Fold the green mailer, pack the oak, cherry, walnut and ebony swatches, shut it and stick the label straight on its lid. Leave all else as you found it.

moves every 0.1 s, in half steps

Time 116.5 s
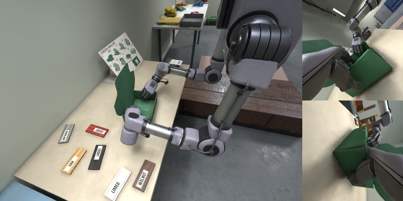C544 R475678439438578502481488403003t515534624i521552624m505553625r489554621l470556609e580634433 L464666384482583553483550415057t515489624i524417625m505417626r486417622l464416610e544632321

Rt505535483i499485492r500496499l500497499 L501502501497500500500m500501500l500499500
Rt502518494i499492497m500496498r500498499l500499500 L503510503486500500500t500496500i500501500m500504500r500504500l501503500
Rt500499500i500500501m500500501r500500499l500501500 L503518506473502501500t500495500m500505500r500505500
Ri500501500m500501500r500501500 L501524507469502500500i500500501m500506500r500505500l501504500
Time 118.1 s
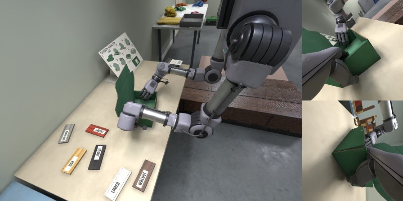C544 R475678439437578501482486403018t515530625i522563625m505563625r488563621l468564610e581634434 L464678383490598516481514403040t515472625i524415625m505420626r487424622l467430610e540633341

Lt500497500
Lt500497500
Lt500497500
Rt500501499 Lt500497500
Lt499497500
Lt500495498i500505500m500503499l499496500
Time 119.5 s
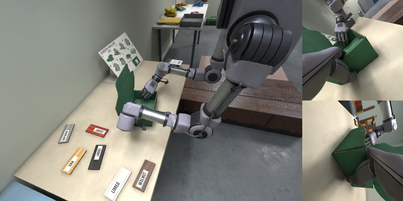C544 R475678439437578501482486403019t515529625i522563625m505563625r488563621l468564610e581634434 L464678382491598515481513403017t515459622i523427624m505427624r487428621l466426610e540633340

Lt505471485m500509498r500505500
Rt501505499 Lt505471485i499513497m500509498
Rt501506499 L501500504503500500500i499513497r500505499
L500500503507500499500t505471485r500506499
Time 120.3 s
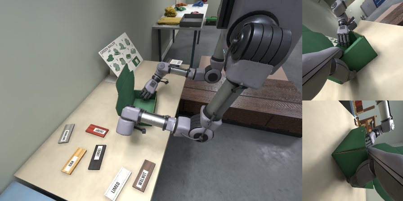C544 R475678439437578501482487402020t514528625i522563625m505563625r488563621l468564610e581634435 L464679382492597523481522404007t515456622i522434624m505433624r487433621l466425610e539633336

Rt503509498 L500496503517498497500i500509498m500505499
Rt503509498 L497494503517498497500t506470484m500504499
Rt503510498 L499494501517500497500t506469483i500507498m500503499l500502500
L499494501517500497500l500502500
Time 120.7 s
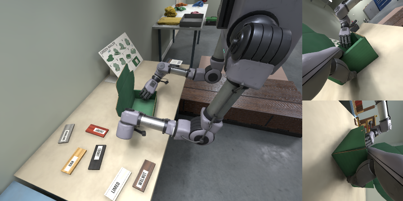C544 R475678439437578501482487403018t514529624i522563625m505563625r488563621l468564610e581634434 L464678382493595530482528406008t514458623i522435623m505435624r488434621l466425610e538632333

L499494501517500497500
L500496503517500497500m500502499r500501500l500502500
Rt504509498 L500496503517500497500
hold
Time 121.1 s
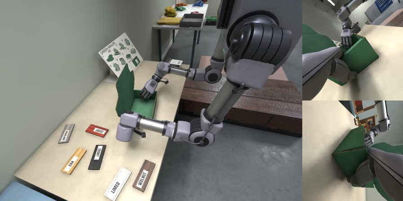C544 R474678439437578501482487403018t514530624i522563625m505563625r488563621l468564610e581634434 L464678382494594534482532407009t514459624i522435623m505435624r488435621l466425609e538632331

Lt507467481i500505499m500501500r499500500l500503500
hold
hold
Rt504510498 L501498501506500500500t507465480i500505499
L503498503499500501500l500503500
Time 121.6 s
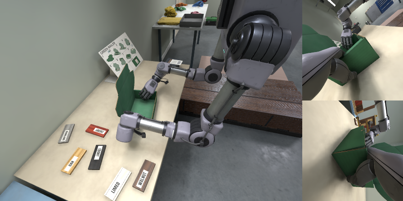C544 R474678439437578501482487403017t515530624i522563625m505563625r488563621l468564610e581634434 L464678382493594534482532407009t515459624i522435623m505435624r488434621l466426609e538632331

L503496506496502504500
L503496506496502507500i500505499r500502500l499502500
L503498506497502508500t506467481i500506499m500502499l499502500
L504500504497500511500t506468482i500506499l499502500
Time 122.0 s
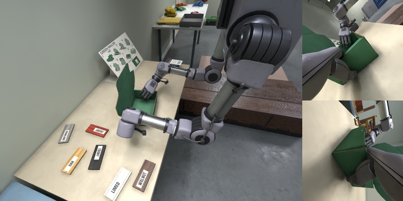C544 R475678439437578501482487402018t516530625i522563625m505563625r488563621l468564610e581634434 L464677382489596527480525405008t515457623i522435623m505434624r488434621l467428609e540633334

L506500506496502513500r500501500l499502500
Rt502510497 L506502506497502514500t505467482i500509498m500505499r500506498l500502500
L506502506499502510500l500502500
L504502504l500502500
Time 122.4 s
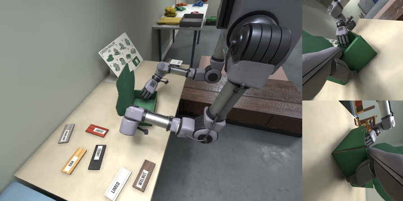C544 R475678440437578501482487402018t516530625i522563625m505563625r488563621l468564610e581634435 L464677382482595524478520405007t516456623i522435624m505435624r488435621l467430609e543634336

Rt502511497 Li500509497l500502500
Li500509497l500502500
Rt502509497i500502500m500502500r500502500l500502500 Lt503475487i500507498m500503499r500504499l500501500
Rt502505497i501506500m500506500r499506500l499505500 L504502507497498494500t501491497i500502500m500501500r500501500l500499500
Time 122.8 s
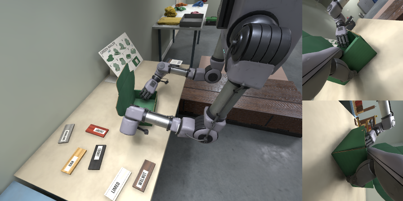C544 R475678440437578501482487402019t515529624i522563625m505563625r488564621l468565610e581634435 L464677382481595524478520405006t516456623i522436623m505435624r488435621l468432609e543634336

Rt502503498i501507500m500507500r499507500l499506500 L506502511493496490500t500501500i500499500m500499500r500499500
Rt502503498 L504502513490494487500i500499500l500498500
Rt501504498 L507504510489494486500t500499499i500498500m500498500r500498500l500498500
Rt501503499 Li500498500m500498500r500498500l500498500
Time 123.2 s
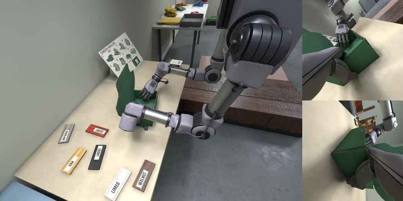C544 R475678439437578501482487402029t516526623i523570625m505570625r487570621l467570610e581634434 L465678383489598517483515403014t515463625i522434623m505434624r488434621l467431609e542633341

L503504503496498496500t501497498i500496500m500496500r500496500l499497500
Rt501503500 Li500498500m500498500r500498500
Lt502495497m500500501r500499500l500499500
Rt500503500 Lt501499499i500497502m500500501r500501501l500502500
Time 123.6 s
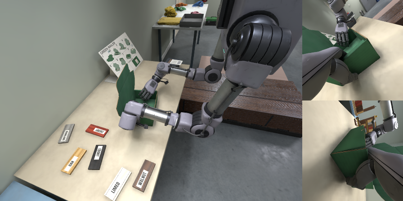C544 R475678439437578501482487402030t516525624i523570625m505570625r487571621l467570610e581634434 L465678384490598516484514402018t515465624i522431624m505432625r487431621l467428609e542633342

Lt500501500i500499502m500503501r500504501l501505500
Rt500503500 L501502501t500503500i500501501m500504500l501505500
Lt500502500i500504500m500505500r500506500l501505500
Rt500502500 Lt500501500i500505500m500505500r501506500l501504500
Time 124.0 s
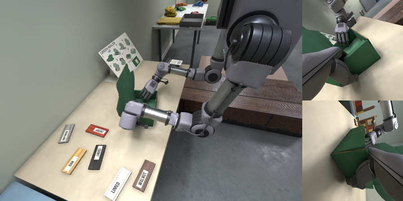C544 R475678439437578501482486403030t515525624i523570625m505570625r487571621l467570610e581634434 L465678384490598516484514402019t515468624i522432625m505436625r488437622l468434609e542633342

Lt500502500i500504500m500505500r501506500l501504500
Li500504500m500505500r501506500l501504500
Rt500501500 Lt500501500i500505500m500505500r501506500l501504500
Lt500501500m500505500r501506499l501504500
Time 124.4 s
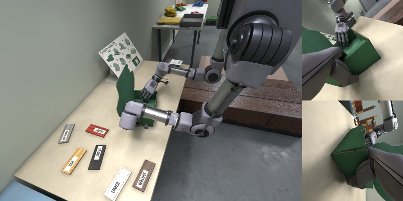C544 R475678439437578500482486403030t515525624i523570625m505570625r487571621l467570610e581634434 L465678384490598515484514402015t515470624i522438625m505443625r488445622l469439609e542633342

Li500505500m500505500r500506499l501504500
Rt501500500 Li500505500m500505500r500501500l501504500
Li500505500m500505500l501504500
L500500497i500505500m500501500l501504500
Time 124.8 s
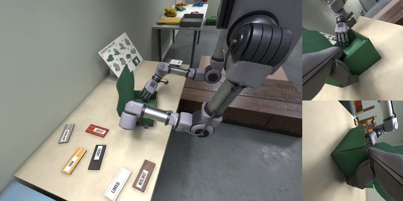C544 R475678439437578501482486403030t516525624i523570625m505570625r487571621l467570610e581634434 L466678384490598515484514402011t515471624i521444625m505447626r489446622l470444609e542633342

Rt500499500 L500500497501500501500i500505500l501504500
Rt499499500 L503502497503498514500t500498500i500503500m500502499r500502499l501504500
L506502497504496527500t501484496i499506497m500507497r500503499l500501500
L510502499504494533500t503470489i499513493m500510495r500505498l500502499
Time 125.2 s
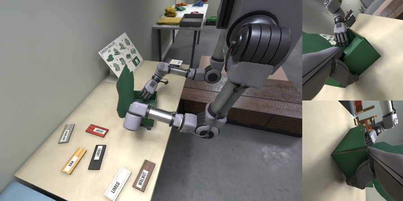C544 R474678439437578501482486403031t515524624i523570625m505570625r487571621l467570610e581634434 L466678384478596517484514402006t515469624i521448625m505448626r489447622l470446610e547634341

Rt500499500 L508502500504494530500t505462482i499517491m500512494r500506498l500504499
L504500501504496518500r500506497l500504499
L501500501503498508500i499517492m500513494l500504499
Lm500513493r501507497l500505498
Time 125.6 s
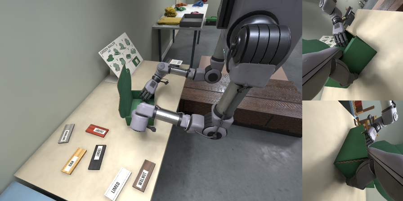C544 R475678439437578500482486403031t515523624i523570625m505570625r487571621l467570610e581634434 L466678384467593518484514402003t516466623i521448625m505448626r489448621l471447609e554635340

Li498519491m500514493r500506498l500504499
Lt504466483l500503499
hold
L499500501
L497500503
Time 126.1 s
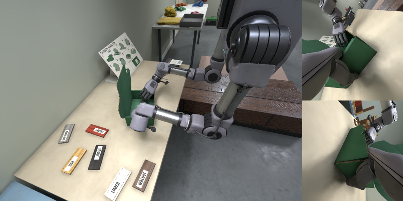C544 R475678439437578500482486403031t515523624i523570625m505570625r487571621l467570610e581634434 L466678384467593518484514402003t516466623i521448625m505449626r489448622l471448609e554635341

hold
hold
hold
L503500500503498511500m500513492r501506497l499502499
